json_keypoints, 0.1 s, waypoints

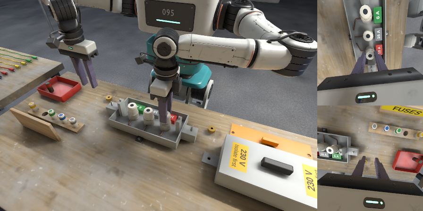R 433 -202 128, 0 0 -100, 5 -100 0, 36. L 420 117 78, 0 0 -100, -100 -9 0, 34. Base. Camera 807 294 521, -65 -34 -68, -45 89 -2
{"right": {"points": [433.0, -201.6, 248.1, 431.8, -173.5, 128.1, 434.4, -229.7, 128.1]}, "left": {"points": [420.6, 117.2, 197.6, 393.3, 114.7, 77.7, 447.3, 119.4, 77.5]}, "base": [0.0, 0.0, 0.000]}

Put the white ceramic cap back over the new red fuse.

{"right": {"points": [432.9, -201.9, 247.8, 432.3, -173.4, 127.8, 434.4, -229.6, 127.7]}, "left": {"points": [421.5, 115.8, 196.6, 400.5, 125.1, 76.7, 442.0, 107.7, 76.5]}}
